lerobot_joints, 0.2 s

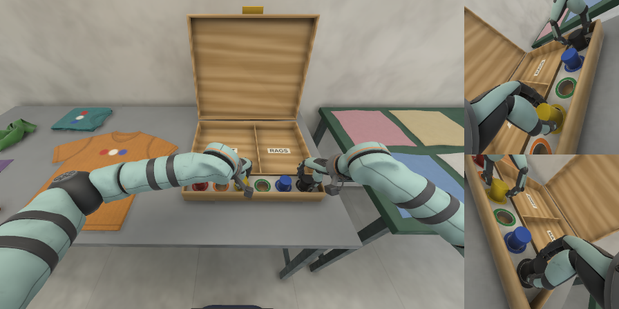R joints 36 61 -23 121 78 -84 50, 499 -232 57, 0 0 -100, 91 42 0, 30, tips 13 16 104, 18 59 105, 4 60 105. L joints 74 33 -62 108 65 -89 83, 500 -35 57, 2 -2 -100, -86 51 -3, 30, tips 12 -15 104, 17 -57 105, 3 -58 105. Torso joints 188. Base. Head 0 35. Camera 184 -1 506, 69 0 -73, 0 -100 0
{"right_j1.pos": 36.4, "right_j2.pos": 61.3, "right_j3.pos": -23.1, "right_j4.pos": 120.6, "right_j5.pos": 78.2, "right_j6.pos": -84.5, "right_j7.pos": 50.3, "right_grip.pos": 38, "right_thumb_x.pos": 12.5, "right_thumb_y.pos": 16.4, "right_thumb_z.pos": 104.4, "right_index_x.pos": 17.7, "right_index_y.pos": 58.7, "right_index_z.pos": 105.3, "right_middle_x.pos": 3.6, "right_middle_y.pos": 60.1, "right_middle_z.pos": 105.2, "left_j1.pos": 73.7, "left_j2.pos": 32.9, "left_j3.pos": -62.5, "left_j4.pos": 107.8, "left_j5.pos": 65.4, "left_j6.pos": -89.2, "left_j7.pos": 82.7, "left_grip.pos": 37, "left_thumb_x.pos": 12.2, "left_thumb_y.pos": -14.6, "left_thumb_z.pos": 104.5, "left_index_x.pos": 17.2, "left_index_y.pos": -56.5, "left_index_z.pos": 105.0, "left_middle_x.pos": 3.1, "left_middle_y.pos": -57.6, "left_middle_z.pos": 104.9, "t1.pos": 187.7, "forward.pos": 0.0, "left.pos": 0.0, "turn_left.pos": 0.0, "pan.pos": 0.0, "tilt.pos": 35.1}

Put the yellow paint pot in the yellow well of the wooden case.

{"right_j1.pos": 36.1, "right_j2.pos": 60.9, "right_j3.pos": -23.3, "right_j4.pos": 120.3, "right_j5.pos": 77.5, "right_j6.pos": -84.1, "right_j7.pos": 50.0, "right_grip.pos": 19, "right_thumb_x.pos": 13.7, "right_thumb_y.pos": 33.0, "right_thumb_z.pos": 100.5, "right_index_x.pos": 17.1, "right_index_y.pos": 48.4, "right_index_z.pos": 102.5, "right_middle_x.pos": 4.1, "right_middle_y.pos": 54.7, "right_middle_z.pos": 103.2, "left_j1.pos": 73.4, "left_j2.pos": 32.6, "left_j3.pos": -62.7, "left_j4.pos": 107.4, "left_j5.pos": 64.8, "left_j6.pos": -88.9, "left_j7.pos": 82.6, "left_grip.pos": 18, "left_thumb_x.pos": 12.7, "left_thumb_y.pos": -36.8, "left_thumb_z.pos": 99.5, "left_index_x.pos": 16.7, "left_index_y.pos": -44.9, "left_index_z.pos": 101.4, "left_middle_x.pos": 3.7, "left_middle_y.pos": -48.1, "left_middle_z.pos": 101.4, "t1.pos": 187.7, "forward.pos": 0.0, "left.pos": 0.0, "turn_left.pos": 0.0, "pan.pos": 0.2, "tilt.pos": 35.1}
